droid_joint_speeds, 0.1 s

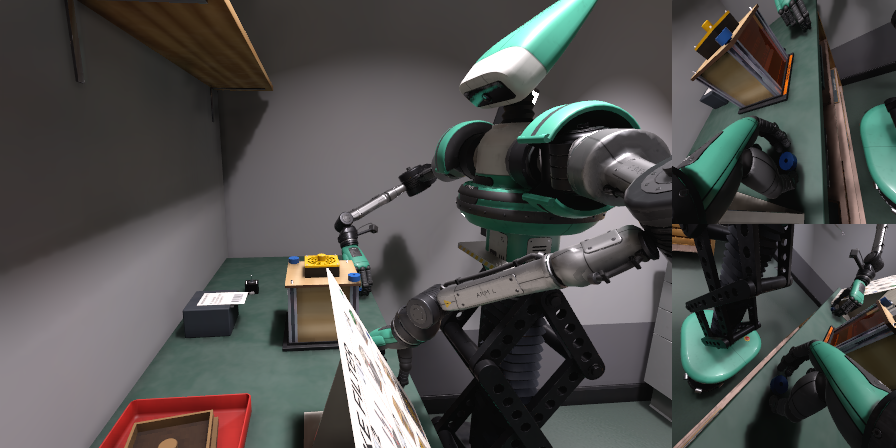R joints 29 72 -55 104 106 -66 -90, 315 -265 18, -2 -1 -100, -27 96 -1, 38, tips 15 21 124, 24 73 126, 6 74 125, -10 40 66, -21 39 59. L joints 80 74 -120 122 69 -21 -9, 327 186 17, 0 0 -100, -50 86 0, 38, tips 15 -21 124, 24 -73 125, 7 -73 126, -10 -40 66, -21 -39 60. Torso joints 367. Base. Camera 479 788 450, -8 -98 -21, -100 8 0

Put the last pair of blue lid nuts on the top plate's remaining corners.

[0.00, 0.00, 0.00, 0.00, 0.00, 0.00, 0.00, 0.64, -0.001, 0.030, 0.000, 0.000, -0.025, -0.001, 0.000, -0.014, 0.000, 0.000, 0.000, 0.000, 0.000, 0.000, 0.000, 0.00, 0.00, 0.00, 0.00, 0.00, 0.00, 0.00, 0.65, -0.001, -0.030, 0.000, 0.000, 0.031, 0.000, 0.000, 0.031, 0.000, 0.000, 0.000, 0.000, 0.000, 0.000, 0.000, 0.000, 0.000, 0.000, 0.00]
